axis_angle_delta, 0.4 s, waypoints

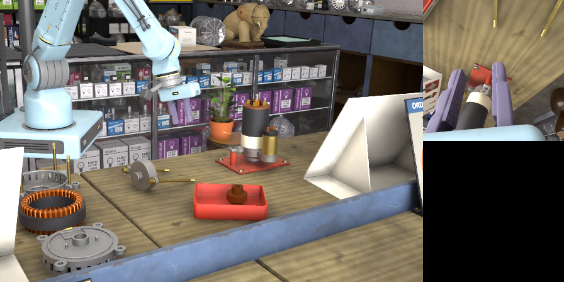R 493 -259 174, 24 -11 -96, -89 38 -26, 31. Base. Camera 615 -1601 527, -2 96 -29, 100 3 3

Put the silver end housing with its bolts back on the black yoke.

position: -10.1 -8.1 -4.5; rotation: 0.92 -0.11 -0.37 28.8
base: 0.0 0.0 0.0
